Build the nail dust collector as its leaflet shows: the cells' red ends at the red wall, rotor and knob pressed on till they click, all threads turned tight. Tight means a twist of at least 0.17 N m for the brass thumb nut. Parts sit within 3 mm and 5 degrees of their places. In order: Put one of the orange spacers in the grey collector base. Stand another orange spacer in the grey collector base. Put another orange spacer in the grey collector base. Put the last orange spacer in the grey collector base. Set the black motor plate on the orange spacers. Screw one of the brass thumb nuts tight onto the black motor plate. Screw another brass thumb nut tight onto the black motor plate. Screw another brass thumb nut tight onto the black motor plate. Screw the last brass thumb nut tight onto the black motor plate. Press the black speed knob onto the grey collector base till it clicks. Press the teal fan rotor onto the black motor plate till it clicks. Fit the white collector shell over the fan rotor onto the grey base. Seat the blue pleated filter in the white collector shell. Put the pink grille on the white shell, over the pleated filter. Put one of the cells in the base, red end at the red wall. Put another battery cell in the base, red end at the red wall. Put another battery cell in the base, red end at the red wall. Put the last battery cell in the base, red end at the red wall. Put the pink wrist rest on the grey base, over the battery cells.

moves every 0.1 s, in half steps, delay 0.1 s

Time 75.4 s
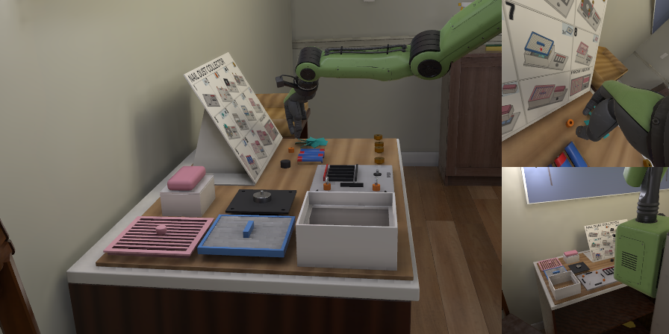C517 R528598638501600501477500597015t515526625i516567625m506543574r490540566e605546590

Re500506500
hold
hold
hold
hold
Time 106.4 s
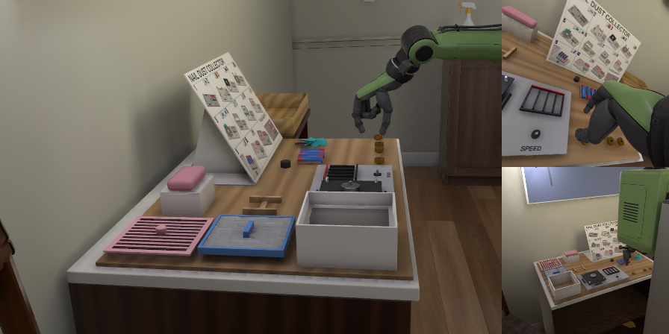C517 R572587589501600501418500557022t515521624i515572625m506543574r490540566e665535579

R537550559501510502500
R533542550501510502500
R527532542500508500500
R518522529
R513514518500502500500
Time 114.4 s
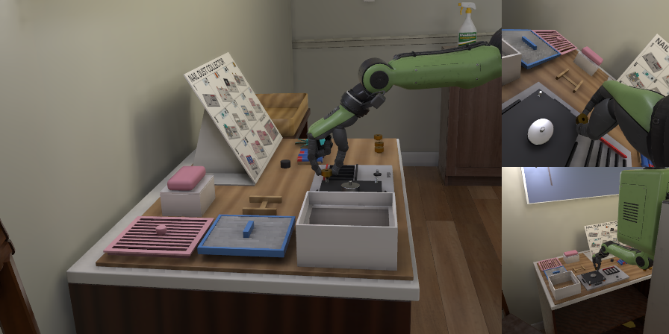C517 R539598550500600499401500511009t516530624i516563625m506545563r490543555e636539549

R499510498
R499510498
R502508499
R500504500
hold
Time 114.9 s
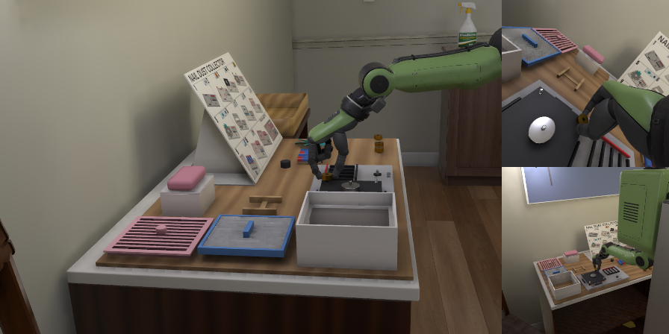C517 R539600550500600499401500511009t516530624i516563625m506545563r490543555e636539549

hold
hold
hold
R500500500
hold
hold
hold
R500500500
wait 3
Rt500512497i501488496
Rt500504499i500496499
Rt500499500i500501500
Rt500498500i500502500
Rt500498500i500502500
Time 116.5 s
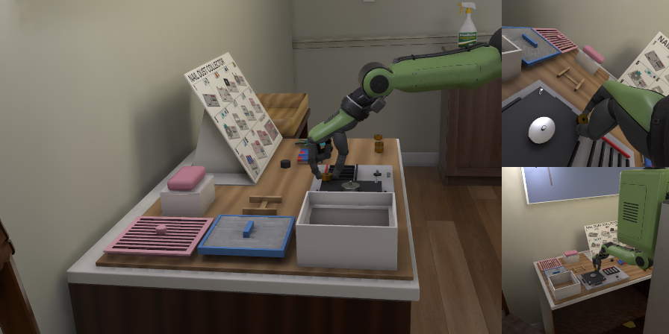C517 R539600550500600499401500511011t516529624i516564625m506545563r490543555e636539549

hold
R498500497
R483500483500494500500i500501500m500499503r500499503
R466500470502490499500m500500506r500498506
R454500481t500501500m500499506
R451500503m500500502r500499503
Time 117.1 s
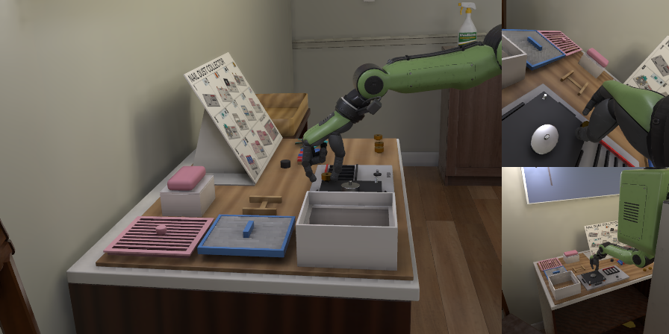C517 R535600546501600500400501506018t516522625i516567625m506544567r490542560e632538547

R464500528500506500500t499506499m500500501
R484500546500512500500t497506499
R514500547500512500500t496504499
R533500533500510500500t497501500
R542500507501502502500t500498500m500500502r500500502
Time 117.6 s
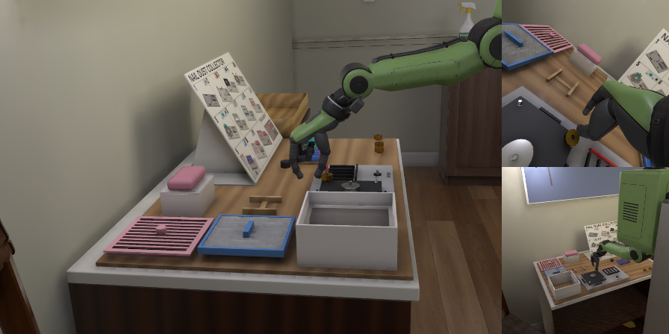C517 R531600554501600500401501514010t515530624i516567625m506544569r490541561e626535550

R538500485501496502500r500499503
R522502462500490500500t501496501m500500502
R501500453500488500500m500500502
R477500457500490500500t505499501
R459498473500494500500t507503500
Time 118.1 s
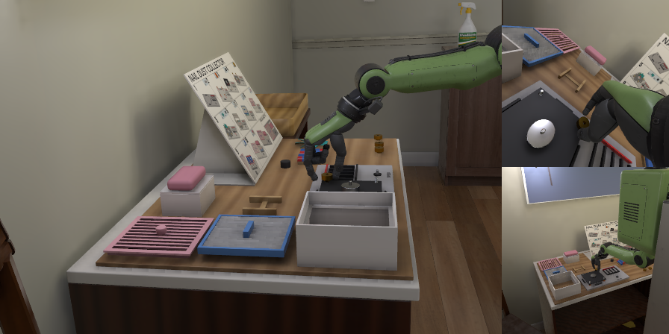C517 R537600548500600500400500508018t511522625i516567625m506543572r490540564e633538548

R452498502500502500500t505506499
R461498528500508500500t502508499
R486500542500512500500t499505499
R509500547501512502500t496504499
R532502531t496501500
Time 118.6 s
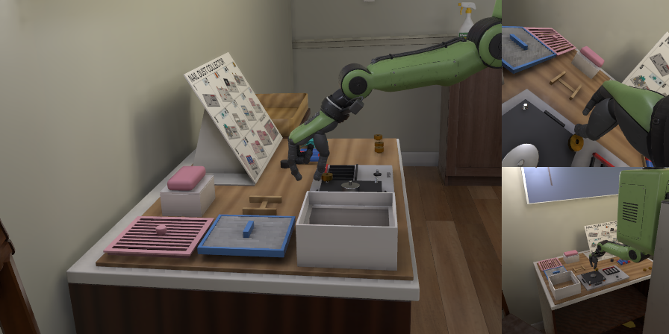C517 R529600551501600500401501511012t519528624i516567625m506543572r490540564e625535549

R543500509t496498500
R539500482500496500500t498496501
R525500463500492500500t500495501
R499502454499488498500t502495501
R476500456500488500500t505497501
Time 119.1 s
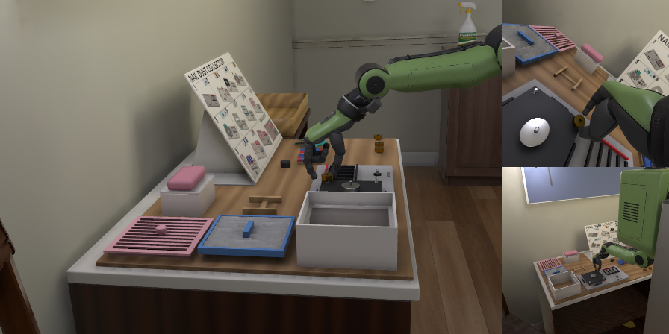C517 R538600551500600500401500510014t510526624i516567625m506543572r490540564e634538549

R458498476t506501500
R451498500500500500500t506506500
R463498527500508500500t503509499
R480498544498512501500t499510499
R508500546501512502500t495507499
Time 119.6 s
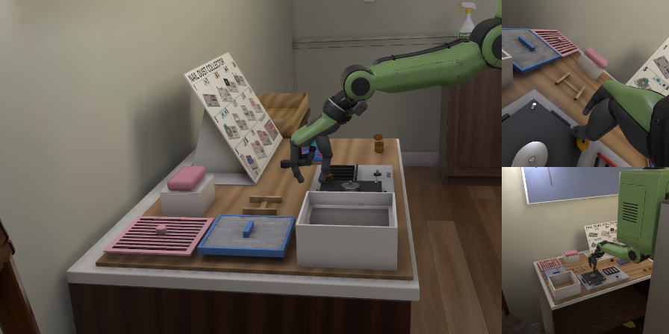C517 R529600549501600500400501510015t522526625i516567625m506543572r490540564e625535547

R530500535500508500500t493502499
R542500507500502500500t495498500m500500501r500500501
R540500484500496500500t497495501
R522502462500490500500t500494501
R501502453500488500500t503493501
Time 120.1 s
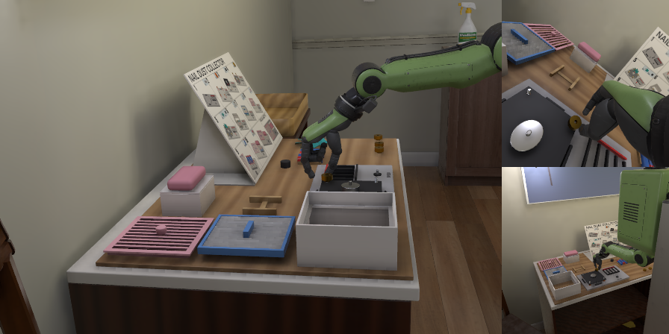C517 R537600553500600500401500513011t511530624i516567625m507543573r490540565e632538550

R475498459500490500500
R459498473500494500500t507501500
R454498501501500502500t506505500
R460498526500506503500t503509499
R480496544501512502500t499510499
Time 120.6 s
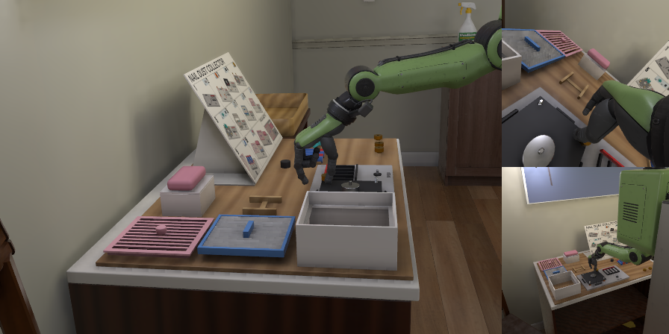C517 R531601547501600500400501507020t521520625i516567625m507543573r490540565e627536547

R505498548500512500500t494508499
R530500532500508500500t492502500
R541500510t494499500
R539502482500496500500t496496501
R526500464500490500500t499495501
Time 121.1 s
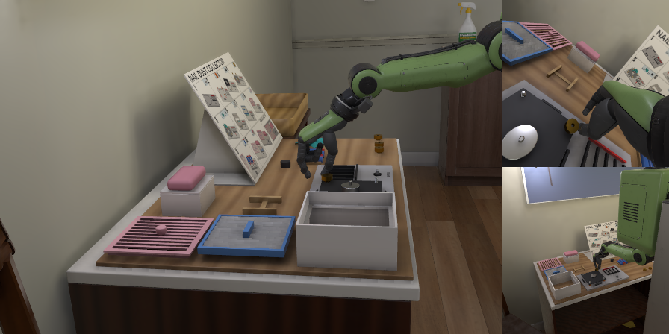C517 R536600554500600500401500514009t513531623i516567625m507543573r490540565e630537551

R512500472t501496501
Rt505497501
Rt505499500
Rt504500500
Rt503501499
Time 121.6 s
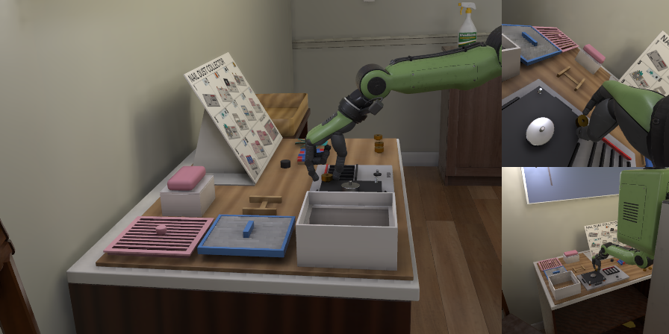C517 R538601550500600500401500510016t514524625i516567625m507543573r490540565e634539549

R499498498t503502499
Rt502503499
Rt501503500
R498500497
R487498482500494500500t501504500
R475498469501490502500t501504500
R461498479t501506499
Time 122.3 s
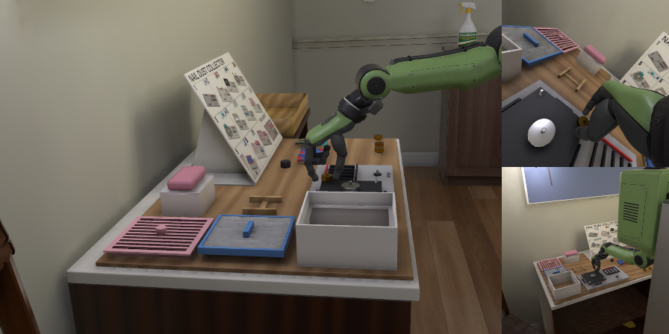C517 R537600549500600500400500509017t515523625i516567625m507543573r490540565e633538548

R455498502500500500500
R467500526500506500500t499504499
R487502544500512500500t498500500
R513500542500512500500t499498500
R532498531500510500500t498497501i499500500
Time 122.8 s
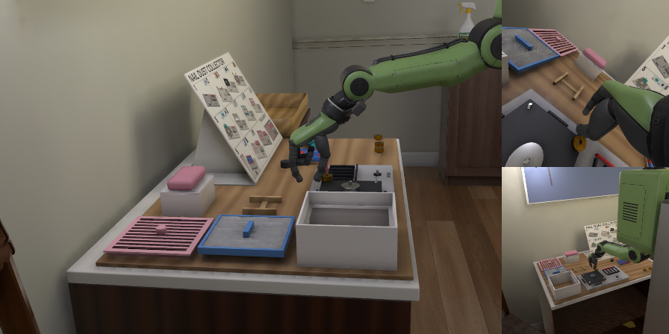C517 R529600551500600500401500510011t516530624i516567625m507543573r490540565e625535549

R542500507500502500500m500500501r500500501
R541504485500496500500t500494501
R525504463500490500500t501493501
R507502451499488498500t503493501
R480500455500490500500t506497501
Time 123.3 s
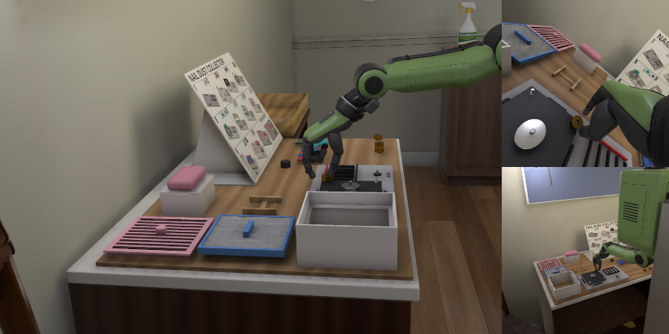C517 R537600552500600500401500511014t510526624i515567625m507543574r490540566e634538549

R460500472500494500500t506501500
R455500502500500500500t503503500
R465500527500506500500t501504500
R488500543500510500500t499504500
R512500545500512500500t497503500
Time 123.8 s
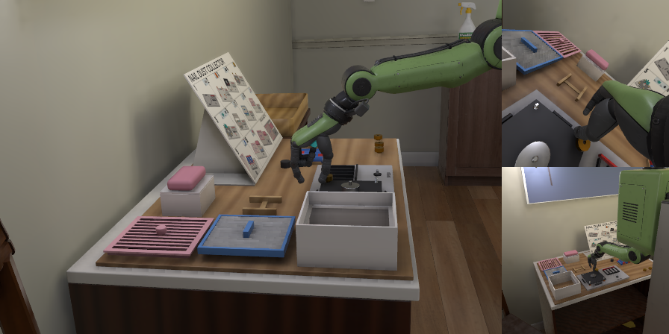C517 R530600547500600500400500507017t519523625i515567625m507543574r490540566e625535547

R533500533500508500500t495500500
R545502512t494497500
R543504484500496500500
R532504462499490498500t498492501
R507504451499488498500t502492501
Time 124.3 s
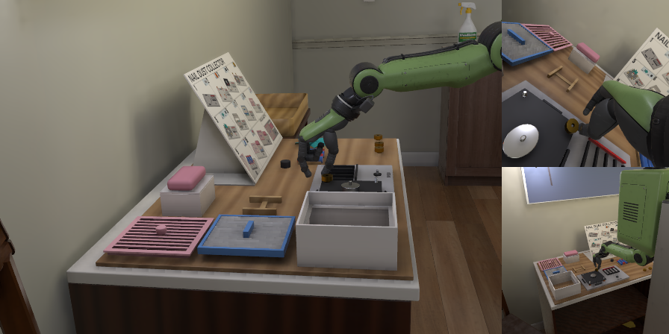C517 R535600554499600500401499513009t512532623i515567625m507543574r490540566e632538550

R482502454500488500500t506495501
R463500475t508500500
R456498500500500500500t506505500
R464498525500508500500t503508499
R482498544500512500500t500510499
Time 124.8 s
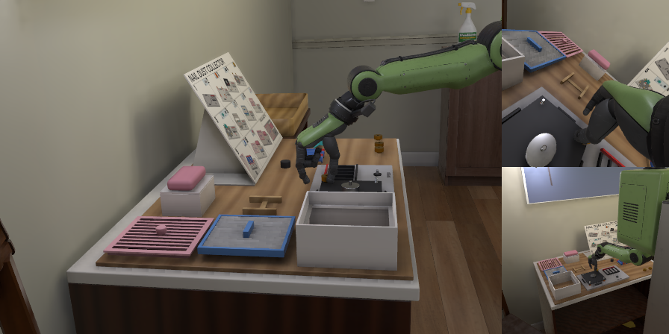C517 R532600546500600500400500506022t518518625i515567625m507543574r490540566e627536546

R510500545500512500500t496508499
R533502533500508500500t494503500
R545502508t496499500
R544502486500496500500t496495501
R528504463500490500500t498491502
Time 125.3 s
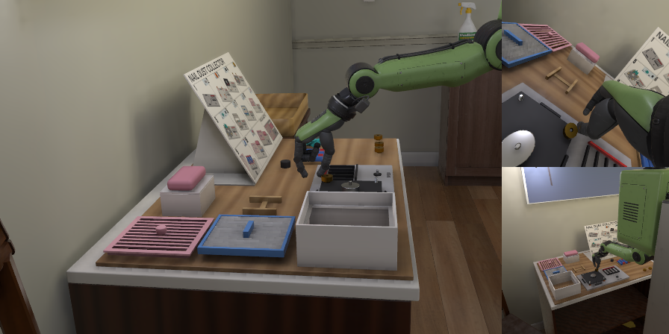C517 R534600554500600500401500514006t515534623i515567625m507543574r490540566e630537551

R507504451500486500500t501490502
R480502455499488498500t505492502
R462500471t509499501
R454498501500500500500t506504500
R461498525500506500500t503508499
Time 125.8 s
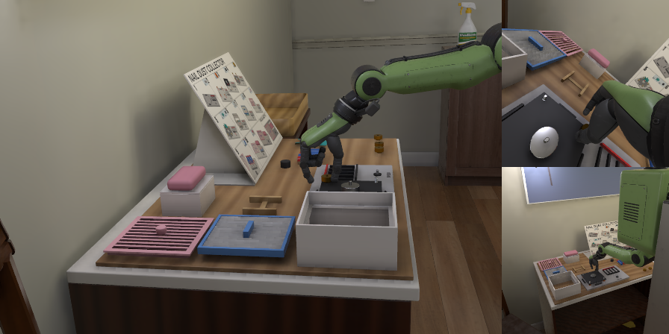C517 R534601546500600500400500506023t515518626i515567625m507543574r490540566e630537546

R486498542500510500500t499508499
R512500548501512502500t496505499
R535502532500508500500t496501500
R543500509500504500500
R539502482500496500500t498496501
